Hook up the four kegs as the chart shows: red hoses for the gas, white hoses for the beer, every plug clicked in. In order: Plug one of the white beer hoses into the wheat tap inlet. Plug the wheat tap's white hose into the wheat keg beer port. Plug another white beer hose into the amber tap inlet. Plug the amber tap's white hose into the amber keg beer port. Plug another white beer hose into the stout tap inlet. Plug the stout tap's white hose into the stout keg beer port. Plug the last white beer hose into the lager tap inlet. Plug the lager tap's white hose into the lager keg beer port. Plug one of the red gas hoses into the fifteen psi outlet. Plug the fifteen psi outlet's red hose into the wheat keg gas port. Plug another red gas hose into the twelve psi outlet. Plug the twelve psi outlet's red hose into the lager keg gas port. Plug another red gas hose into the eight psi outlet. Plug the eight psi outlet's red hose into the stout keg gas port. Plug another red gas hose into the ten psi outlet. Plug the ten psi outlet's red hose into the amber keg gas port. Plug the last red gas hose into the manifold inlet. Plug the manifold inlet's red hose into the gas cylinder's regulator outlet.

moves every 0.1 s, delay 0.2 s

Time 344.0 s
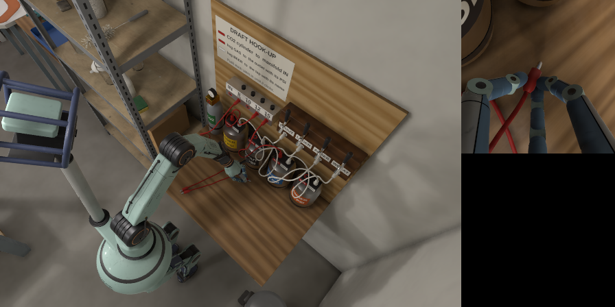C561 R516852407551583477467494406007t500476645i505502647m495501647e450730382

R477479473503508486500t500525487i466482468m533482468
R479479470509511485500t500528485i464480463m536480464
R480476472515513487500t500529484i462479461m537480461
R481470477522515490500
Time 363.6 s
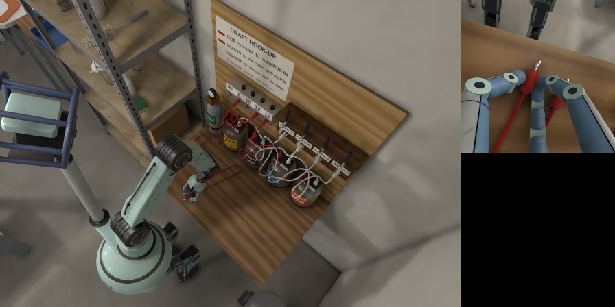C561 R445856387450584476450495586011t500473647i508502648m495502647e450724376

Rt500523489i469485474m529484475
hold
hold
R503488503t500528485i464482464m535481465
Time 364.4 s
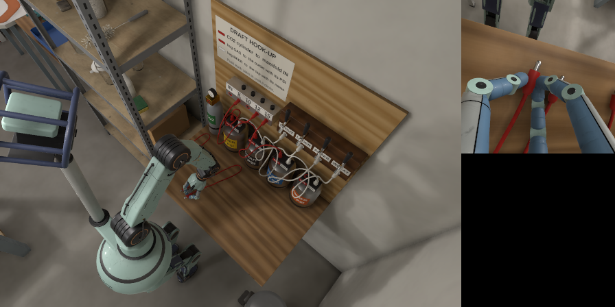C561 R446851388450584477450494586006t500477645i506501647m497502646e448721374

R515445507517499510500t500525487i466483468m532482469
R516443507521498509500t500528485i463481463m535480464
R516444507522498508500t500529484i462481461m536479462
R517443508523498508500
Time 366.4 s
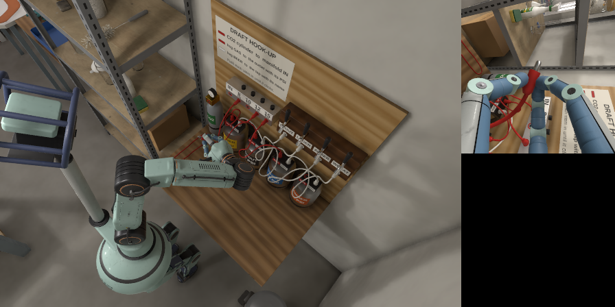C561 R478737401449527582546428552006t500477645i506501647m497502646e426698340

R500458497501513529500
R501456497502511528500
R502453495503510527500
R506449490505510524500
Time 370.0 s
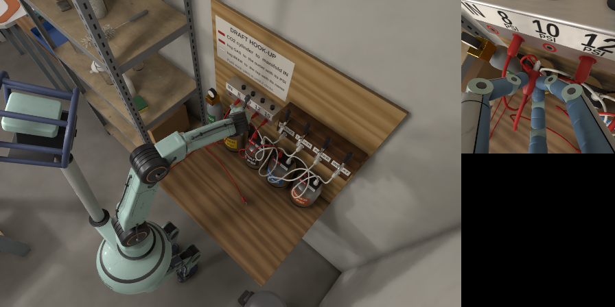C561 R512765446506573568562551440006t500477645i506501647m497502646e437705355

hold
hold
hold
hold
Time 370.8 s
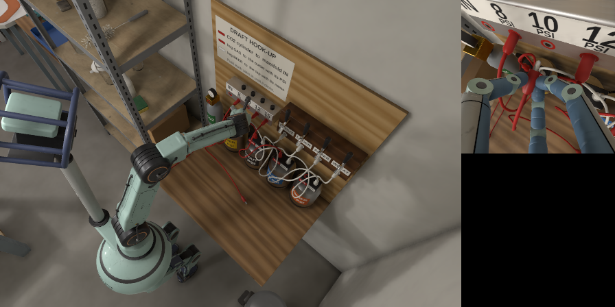C561 R512766446506573568562551440007t500477645i506501647m497502646e437705355

hold
hold
hold
hold
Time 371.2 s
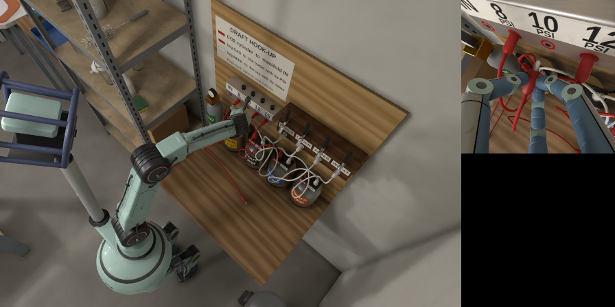C561 R512766446506573568562551440007t500477645i506501647m497502646e437705355

hold
hold
hold
hold
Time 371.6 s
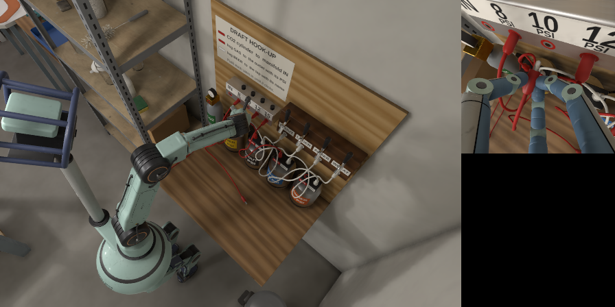C561 R512766446506573568562551440007t500476645i506501647m497502646e437705355

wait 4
R500500501
R504500504500501502500
R507500507499501503500
R509500509498501504500
R509500509499501504500
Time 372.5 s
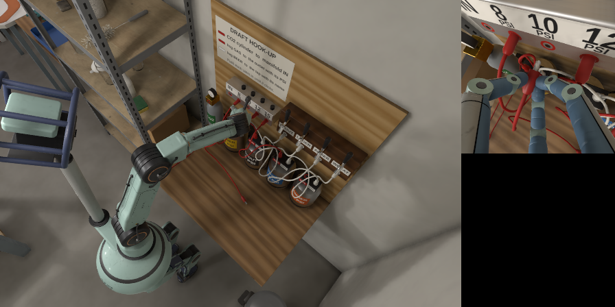C561 R512766447506573568561551440007t500476645i506501647m497502646e438706355

R507500507
R504500504
R502500503
R502500503
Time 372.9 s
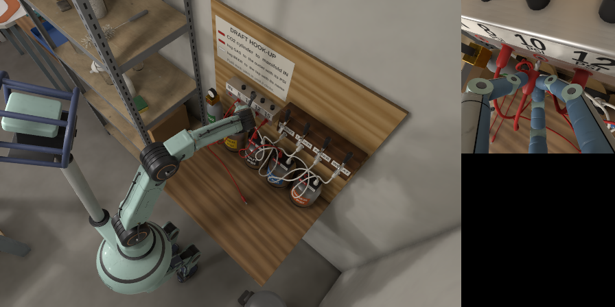C561 R516766450503574567558553438007t500476645i506501647m497502646e443710359

R502500502
hold
hold
hold
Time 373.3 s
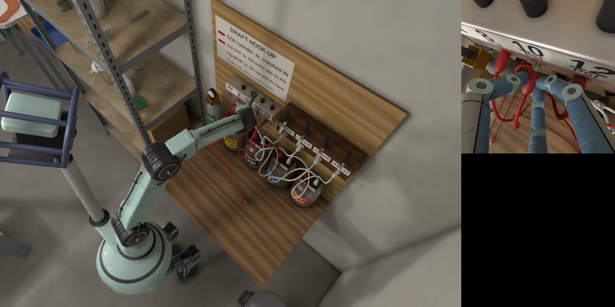C561 R517766451503574567558553438007t500477645i506501647m497502646e444711360

hold
hold
hold
R502500502501501499500
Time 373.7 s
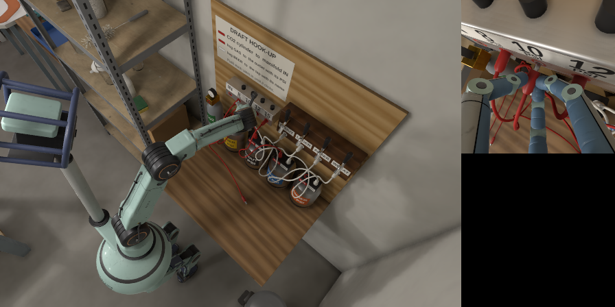C561 R517766451503574567558553438007t500477645i506501647m497502646e444711360

R504500504502502498500
R505500506t500522489i469485473m529483473
R506500508501501499500t500525487i466483468m532481469
R506500508t500527485i463481464m535480464
R506500507t500528484i463481462m537479462
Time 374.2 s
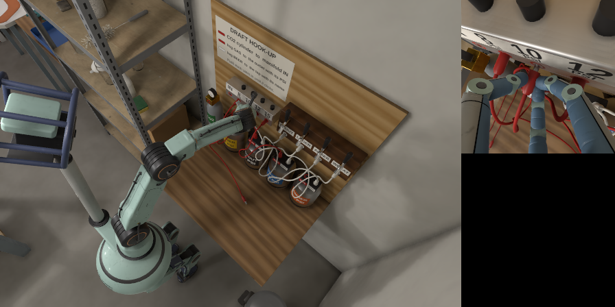C561 R518766452506573568558553438007t500477645i506501647m496502646e444711360

R506501508
R507501508m537479461
hold
hold
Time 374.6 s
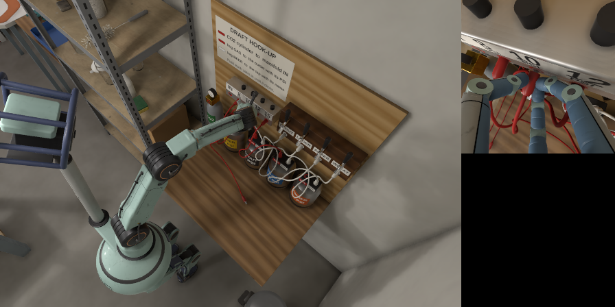C561 R518766454506573568558553439006t500478644i504502647m495503647e445712361

hold
hold
hold
R503501504
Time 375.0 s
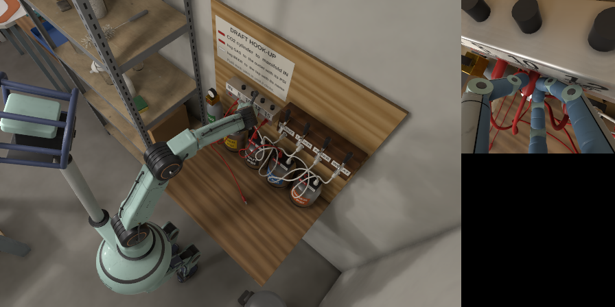C561 R519766454506573568558553439006t500478644i504502647m495503647e445712361

R502501502
hold
hold
Rt500510495i477488482m524486479
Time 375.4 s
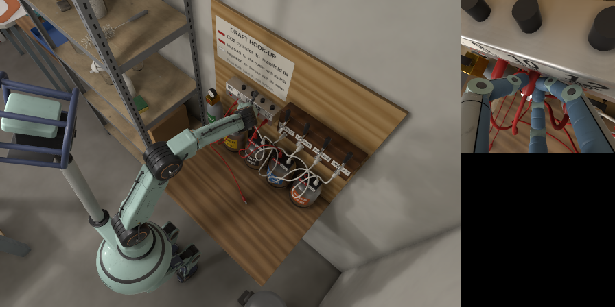C561 R519766454506573569558553439006t500478644i505502647m496503647e445712361

Rt500485500i503502500m496502500
Rt500483499i505503500
Rt500482499i506505500
Rt500497500i508505502
Rt500507501i511504505m501500499
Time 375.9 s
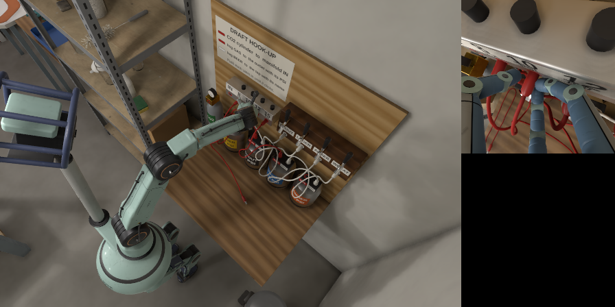C561 R519766454506572569558553438018t500464644i504502645m491504647e445712361

Rt500510501i511502506
Rt500507501i509499505
Ri509497504
Ri510496504
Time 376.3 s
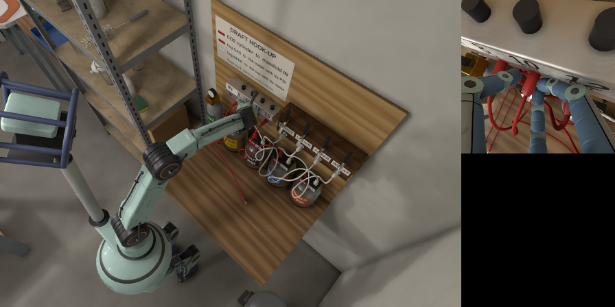C561 R519766454507572569558553438017t500468645i505504646m490505647e445712361

Ri511496504
Ri512496503
R501499501i511496502
R499492493i511497500
R495483482i511498499
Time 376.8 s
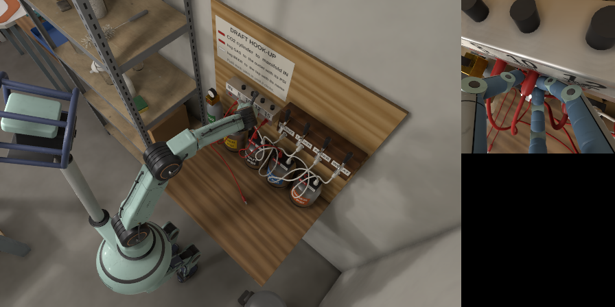C561 R519766454507572569558553438015t500470645i506502648m491505647e445712361

R485481468499499500500i508502499
R475483458498496499500t500499501i496504499
R470488456496486497500t500497501i493504499
R470494458494476495500t500497501i493503499
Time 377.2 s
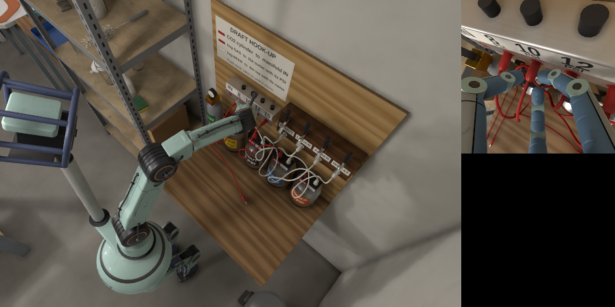C561 R516761447506573568558553438022t500470645i516500647m491505647e440707356

R471498460494470494500
R471499461494468494500i498501500
R472500461495467494500t500499500
R473501461496467495500
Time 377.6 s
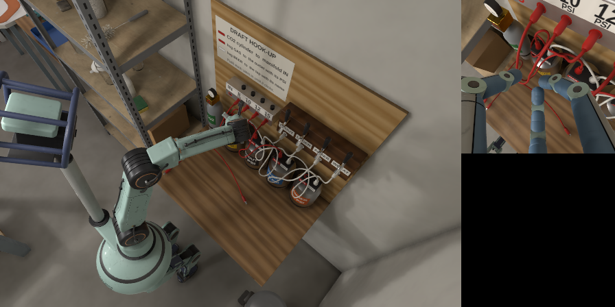C561 R503757428492576564578545456019t500467646i509504647m491505647e431701348

R474504461497466496500
R476507462498466496500
R478510463499466496500
R479514464500467497500
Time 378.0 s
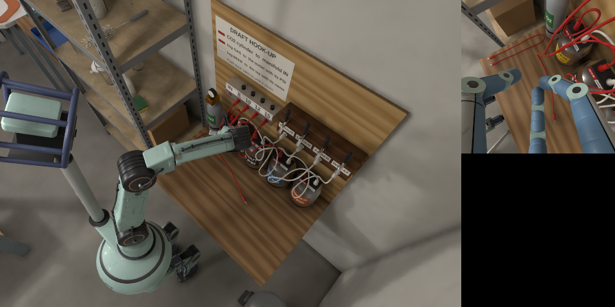C561 R491758411471581551593536496020t500466646i508505647m491505647e429700345

R482520466501467498500
R485524468501467498500
R489528472502466497500
R491531474503466496500
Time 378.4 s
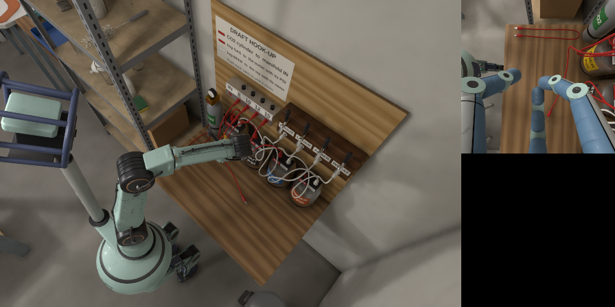C561 R481763395455582534586530541020t500466646i508505647m491505647e429699344

R494532477504467497500
R497532480505467498500
R499533482506467498500
R501534484507467498500
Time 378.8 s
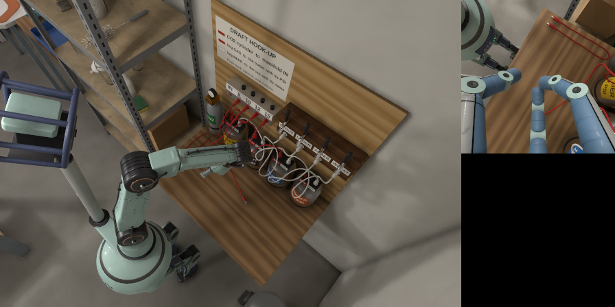C561 R477778382446583512552521583020t500466646i508505647m491505647e433701346

R502534486507467499500
R504535487507467499500
R506536488508467499500
R507535490508468500500
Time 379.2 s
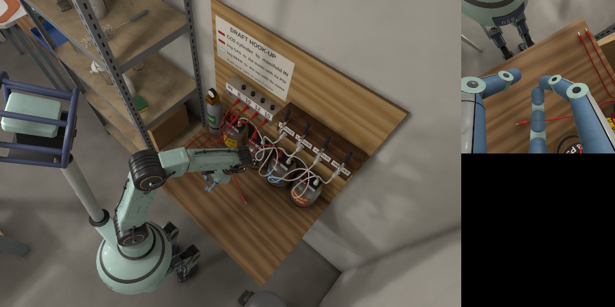C561 R477791375445584497512512599020t500466646i508505647m491505647e437703348

R508534492507467501500
R510534493507467501500
R511534494508467501500
R512533496508467501500
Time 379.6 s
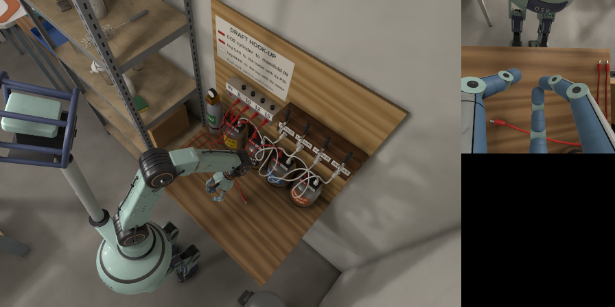C561 R480806370450585481463499593020t500466646i508505647m491505647e443708352

R514532498507466501500
R516532500506466501500
R519530502506466501500
R522528505506466500500
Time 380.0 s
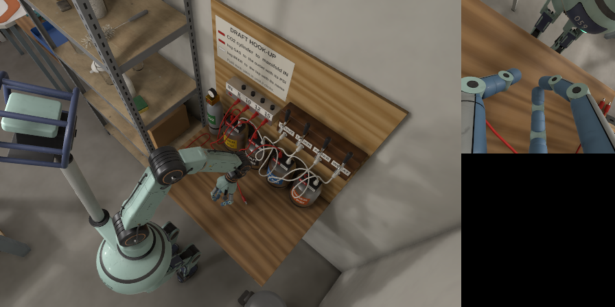C561 R486821367461586468423488562020t500466646i508505647m491505647e449713357

R525526508505466499500
R528523512504465498500
R532518516503466495500
R534514520503466493500
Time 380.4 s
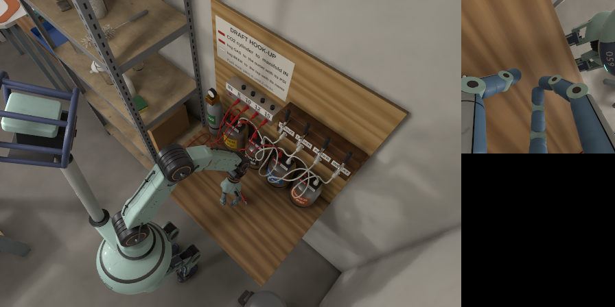C561 R496834369478589460403483516020t500466646i508505647m491505647e454719363

R533513522502468492500
R529514521500473493500
R518520514500484495500
R508523507501493497500
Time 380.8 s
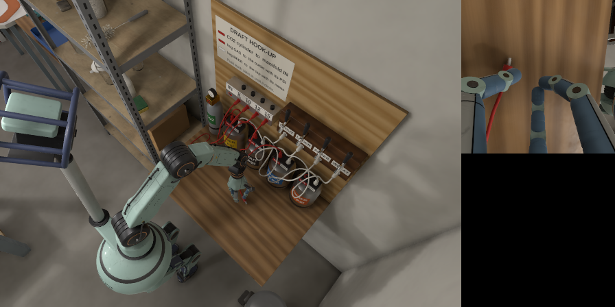C561 R510841377505591458406490466020t500466646i508505647m491505647e456723368

R502516501
R500505500
hold
hold
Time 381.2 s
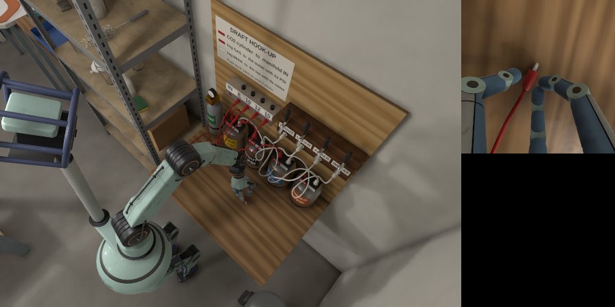C561 R515849381515590460413493452020t500466646i508505647m491505647e458728372

R497505497504501502500
R494509495507502503500
R495510497505502502500
R498510500502501501500
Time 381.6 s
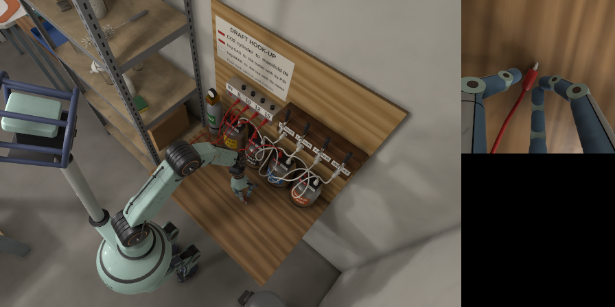C561 R515850381514592462412494452020t500466646i508505647m491505647e458728371

R499509502
R499506501
R499503500
R500501500
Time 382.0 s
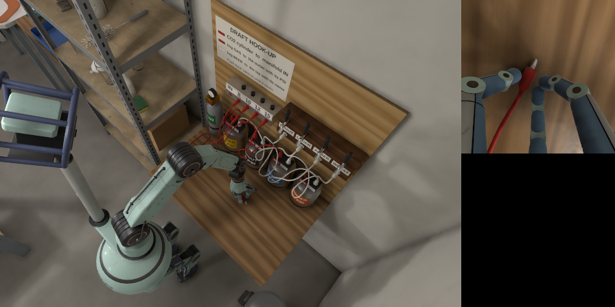C561 R513855380511593466412494454020t500466646i508505647m491505647e460729371

hold
hold
Rt500504500i495497500m504498500
hold
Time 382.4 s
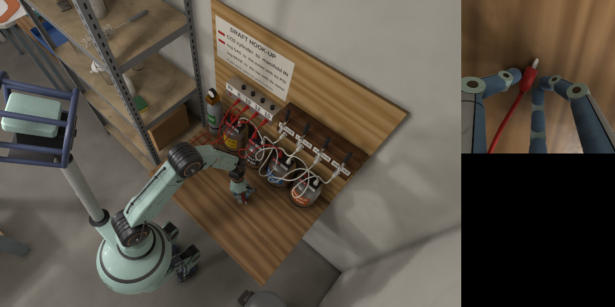C561 R513856380511593466412494454020t500466646i508505647m491505647e460729371

Rt500504501m505498500
Rt500504500
Rt500505500
Rt500506500m503499499
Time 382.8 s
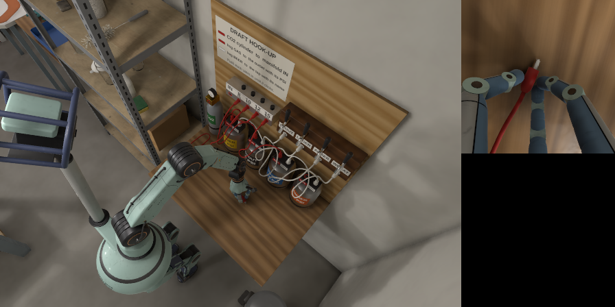C561 R513856380511593466412494454013t500471647i506503648m493503648e460729371

Rt500501500i496499498m504498498
Rt500508497i485493491m515492491
Rt500517492i475487481m525486481
Rt500523488i469484473m531483473
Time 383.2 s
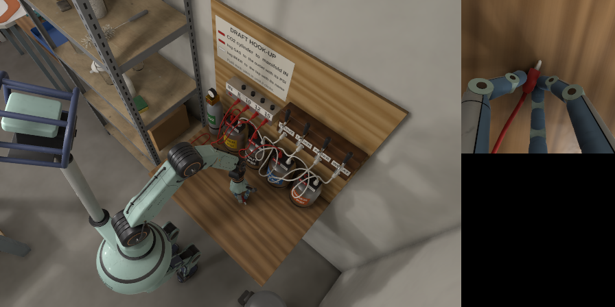C561 R513855380511593466412494454011t500474647i506503648m494503648e460729371

Rt500522489i470485474m530484474
Ri470484474m530484474
hold
R500498500t500525487i466482468m534481468
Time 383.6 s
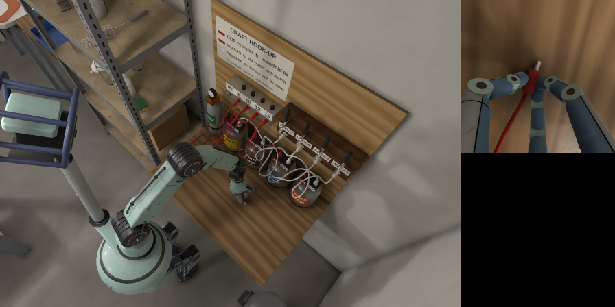C561 R513856380511593466412494454007t500476645i505501647m495502647e460729371

R499487501t500529484i463480462m537479462
R499474501501500500500t500529483i462480461m538479460
R500466496505500498500
R502464490511501496500
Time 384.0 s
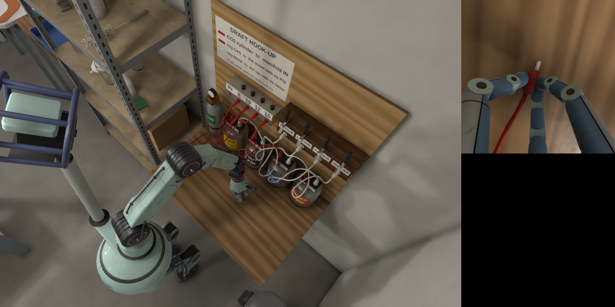C561 R513852381511594467412494454006t500477645i505501647m495502647e459728370

R505468483516503492500
R506475478520505489500
R507476475521508486500t500526486i464481464m536480464
R507473474520512484500t500521490i470484473m531483473
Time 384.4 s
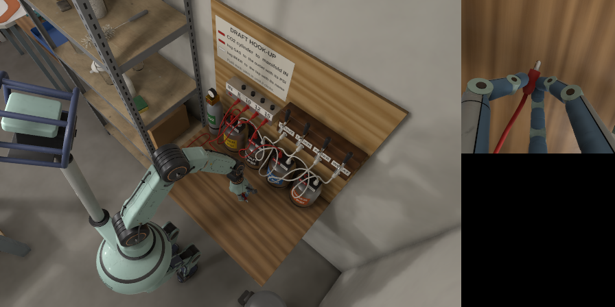C561 R515838376519597484410511457006t500477645i504501647m495502647e451715360

R508472474518516483500t500520491i470484475m530483475
R511471474517519482500t500522490i469484473m531482472
R515469475517518480500t500525487i466482468m534481467
R518466475516517478500t500528485i463480463m537479462
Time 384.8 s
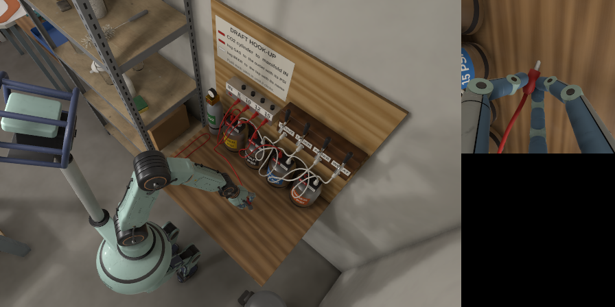C561 R519826366542591506411542482007t500477645i505501647m495502647e439704348

R521464475514514477500t500529484i462480461m538479460
R524461474513511476500
R525459473512507478500
R524458471509503481500
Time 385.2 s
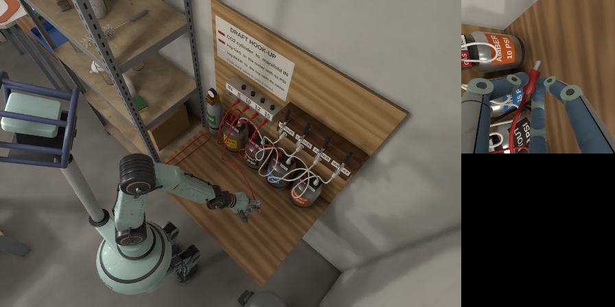C561 R528811355571570512429569515006t500477645i504501647m495502647e430699342

R523460470504498485500
R522462472500494489500
R522466478497491493500t500526486i464481464m536480464
R523471486496488495500t500521490i470484473m531483473
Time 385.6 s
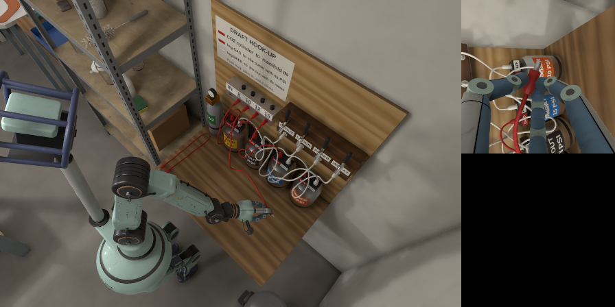C561 R539792343586548518449582524006t500477645i504501647m495502647e427698338

R526477496498486498500t500520490i470484474m530483474
R530482507501485501500
R533488518506487505500
R534493525510489508500t500522489i469483472m532482471
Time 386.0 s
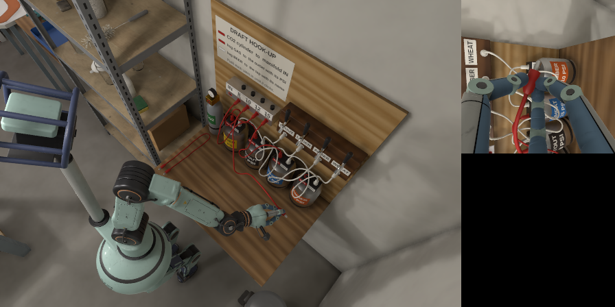C561 R549780339584544532450586513006t500477645i504501647m495502647e429698335

R531498529513492511500t500525487i466482467m534481467
R527502529515495514500t500527485i463480463m537479462
R522506528516497517500t500529484i462480460m538478460
R519509527517499519500
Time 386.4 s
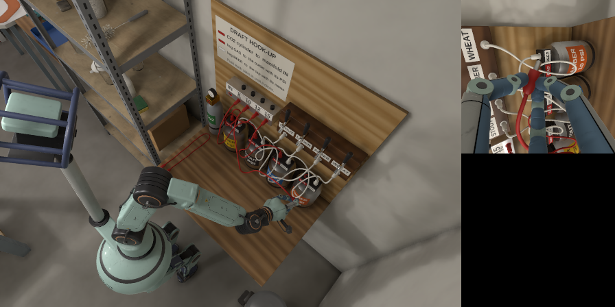C561 R563778351571548551437575517006t500477645i504501647m495503647e442703333

R516512524517502521500
R515514523516503523500
R514514521515504523500t500526486i464481464m536479464
R513514520515506523500t500521490i469483473m531482472
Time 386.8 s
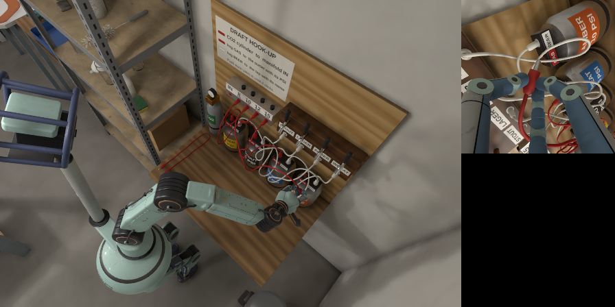C561 R571783362556554563418547533006t500478645i504501647m495503647e455711333

R512515522515507524500t500520491i470484475m530483474
R514515526513506523500i470484474
R518509533508504515500
R521503539503502506500t500521490
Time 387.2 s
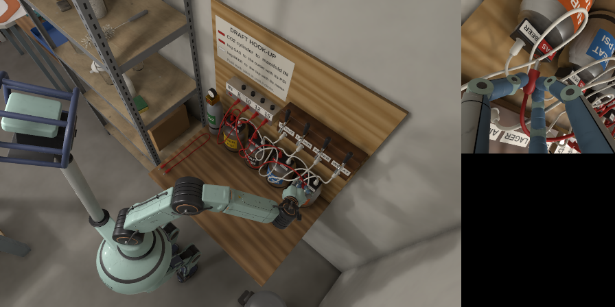C561 R576789372542557571411508546006t500477645i505501647m495503647e467721333

R518499536
R513497527t500523488i467483469m533481469
R508497515t500526486i464481465m535479465
Rt500529484i462480460m538478460
